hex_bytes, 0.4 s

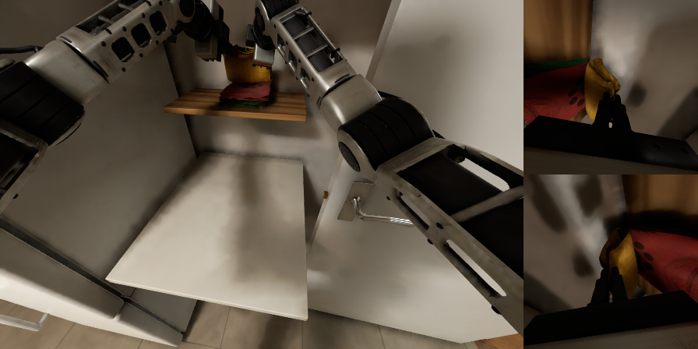R -7 60 614, -15 39 91, -12 90 -41, 6. L -97 51 624, 31 43 85, 12 -90 42, 6. Base. Camera 1360, 0 65 76, 100 0 0

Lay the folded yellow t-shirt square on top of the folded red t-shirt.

7F88F17896BE7FC819F2E7D8704789945811790F53800800800
